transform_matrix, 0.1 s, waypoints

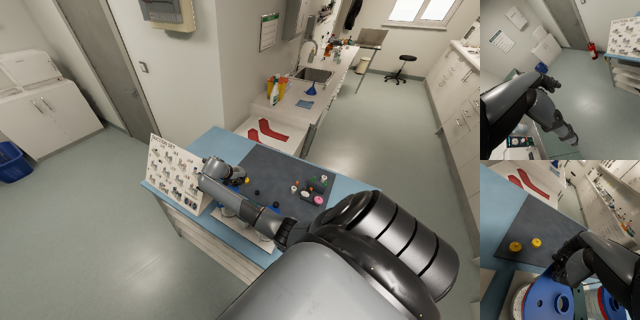R 524 -347 166, 0 0 -100, -2 -100 0, 18, tips 15 28 123, 25 65 124, 6 62 124, -14 42 56. L 370 482 601, 0 0 -100, -100 0 0, 96, tips 17 13 122, 29 -106 123, 6 -107 125, -18 -107 121. Base. Head -38 45. Camera 113 -50 825, 56 -44 -71, -62 -79 0
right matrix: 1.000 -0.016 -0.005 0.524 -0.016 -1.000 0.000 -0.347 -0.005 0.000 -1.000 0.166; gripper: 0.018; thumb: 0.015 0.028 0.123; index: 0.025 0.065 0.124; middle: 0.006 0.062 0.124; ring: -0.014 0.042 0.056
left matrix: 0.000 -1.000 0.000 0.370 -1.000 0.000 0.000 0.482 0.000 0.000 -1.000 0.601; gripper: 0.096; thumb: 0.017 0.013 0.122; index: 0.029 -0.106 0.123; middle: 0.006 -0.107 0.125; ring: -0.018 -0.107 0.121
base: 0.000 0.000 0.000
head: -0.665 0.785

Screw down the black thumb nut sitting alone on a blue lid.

right matrix: 0.961 0.276 -0.001 0.525 0.276 -0.961 0.002 -0.347 0.000 -0.002 -1.000 0.166; index: 0.025 0.066 0.124; middle: 0.006 0.063 0.125; ring: -0.013 0.042 0.056
left matrix: 0.000 -1.000 0.000 0.371 -1.000 0.000 0.000 0.481 0.000 0.000 -1.000 0.601
head: -0.649 0.786
